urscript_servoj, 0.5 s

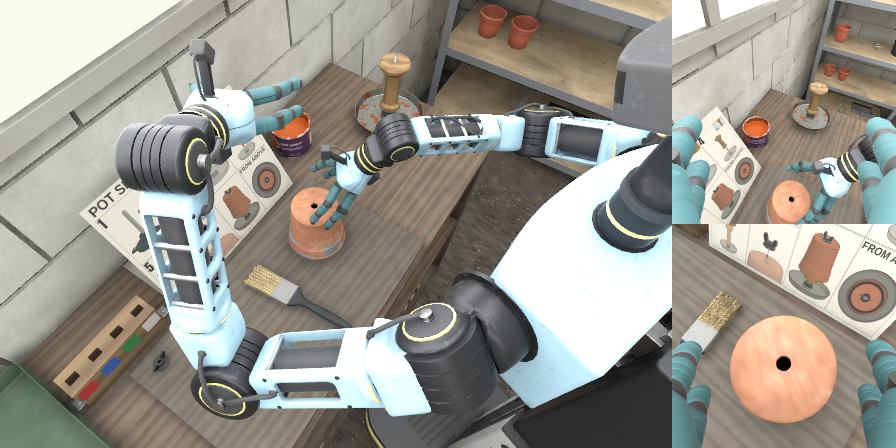R joints 53 14 -67 97 43 -66 107, 495 116 180, 36 52 -77, 82 -57 0, 112, tips 19 -66 131, 19 66 131, -19 66 131, -19 -66 131. L joints 47 46 5 116 -91 91 -90, 488 231 516, 59 -68 -43, -72 -69 9, 112, tips 19 66 131, 19 -66 131, -19 -66 131, -19 66 131. Torso joints 800. Base. Camera 36 410 935, 43 -31 -85, -59 -81 -1
servoj([0.9176, 0.2418, -1.1708, 1.6929, 0.7562, -1.1494, 1.8606]) # right
rq_move(0) # right
set_thumb([0.019, -0.066, 0.131]) # right
set_index([0.019, 0.066, 0.131]) # right
set_middle([-0.019, 0.066, 0.131]) # right
set_ring([-0.019, -0.066, 0.131]) # right
servoj([0.8203, 0.8040, 0.0948, 2.0166, -1.5848, 1.5803, -1.5732]) # left
rq_move(0) # left
set_thumb([0.019, 0.066, 0.131]) # left
set_index([0.019, -0.066, 0.131]) # left
set_middle([-0.019, -0.066, 0.131]) # left
set_ring([-0.019, 0.066, 0.131]) # left
set_torso([0.800])
set_base([0.000, 0.000, 0.0000])

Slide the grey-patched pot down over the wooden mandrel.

servoj([0.9007, 0.2358, -1.1810, 1.6733, 0.7445, -1.1199, 1.8483]) # right
rq_move(1) # right
set_ring([-0.019, -0.066, 0.132]) # right
set_base([0.000, 0.000, -0.0001])
